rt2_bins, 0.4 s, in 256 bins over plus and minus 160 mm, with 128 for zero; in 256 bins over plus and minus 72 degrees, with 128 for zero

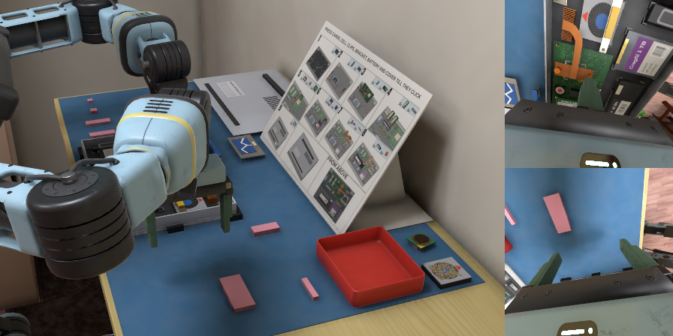R 441 -267 95, 0 0 -100, -100 -1 0, 108. L 482 22 64, 0 0 -100, -100 -1 0, 0. Base. Camera 230 -1154 734, 29 82 -50, 94 -33 1

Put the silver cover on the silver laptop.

0 128 128 128 128 128 128 4 128 128 142 128 128 128 255 128 128 128
